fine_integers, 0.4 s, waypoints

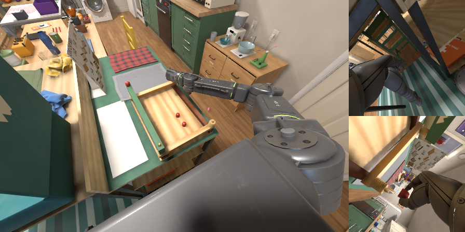R 673 -316 975, 84 -49 -26, 48 87 -9, 10, tips 13 23 104, 13 54 105, 5 38 53, -8 35 47, -18 35 43. L 141 320 720, 0 0 -100, -100 0 0, 81, tips 13 10 103, 18 -89 104, 3 -90 105, -11 -90 102, -24 -88 86. Base. Camera 115 -33 1437, 50 -26 -83, -47 -88 0
67314,-31566,97548,3976,18112,-4347,1026,1295,2314,10417,1261,5429,10519,546,3771,5280,-802,3537,4703,-1826,3470,4261,14086,31969,71976,22209,-22207,-40,8060,1265,1031,10331,1774,-8901,10426,333,-8951,10525,-1055,-9012,10209,-2367,-8786,8575,0,0,0

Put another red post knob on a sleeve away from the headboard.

69508,-33573,97168,3983,18109,-4342,0,1377,3350,10134,1431,4508,10251,545,3775,5274,-807,3550,4683,-1776,3394,4326,14079,31990,71964,22214,-22212,-22,8060,1264,1030,10332,1775,-8899,10427,333,-8948,10526,-1056,-9014,10208,-2367,-8784,8576,-1,-4,-2
